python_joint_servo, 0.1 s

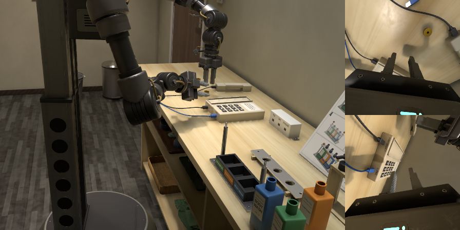R joints 20 18 -83 106 46 -35 73, 465 28 124, 82 48 -32, -4 60 80, 34. L joints 78 31 -106 90 -65 -8 93, 518 226 93, 0 -7 -100, 82 57 -4, 34. Torso joints 839. Base. Camera 185 -1371 615, 10 91 -40, 100 -8 5
right.servo_j([0.343, 0.316, -1.452, 1.846, 0.795, -0.610, 1.279])
right.gripper.move(0.034)
left.servo_j([1.367, 0.533, -1.843, 1.569, -1.138, -0.138, 1.626])
left.gripper.move(0.034)
torso.move(0.839)
base.move(0.000, 0.000, 0.000)

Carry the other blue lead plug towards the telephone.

right.servo_j([0.316, 0.302, -1.452, 1.806, 0.828, -0.496, 1.343])
left.servo_j([1.378, 0.627, -1.916, 1.696, -1.107, -0.181, 1.303])
